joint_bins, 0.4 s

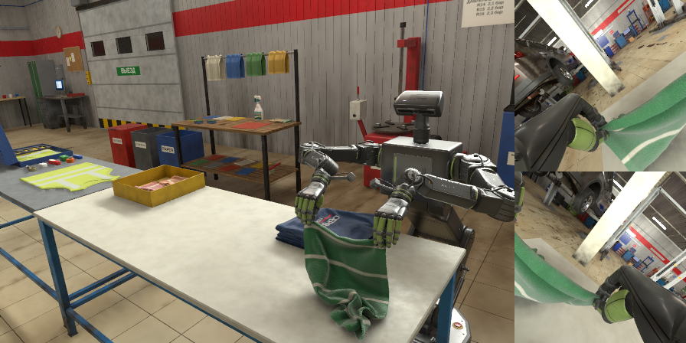R joints 99 29 -91 83 51 -53 57, 680 -84 191, 38 7 -92, 90 19 39, 0, tips 16 42 122, 17 58 126, 4 54 125, -12 50 122, -28 52 109. L joints 85 34 -70 90 36 -74 58, 665 158 188, 38 3 -92, -92 -6 -38, 1, tips 15 -37 125, 21 -53 126, 6 -54 126, -13 -46 122, -28 -49 110. Torso joints 303. Base. Camera 1607 640 729, -66 -69 -29, -71 71 -6

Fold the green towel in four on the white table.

138 130 135 134 118 118 136 0 128 128 128 128 128 128 128 128 128 128 128 128 128 128 128 140 127 133 126 129 133 120 0 128 128 128 128 128 128 128 128 128 128 128 128 128 128 128 130 128 128 128
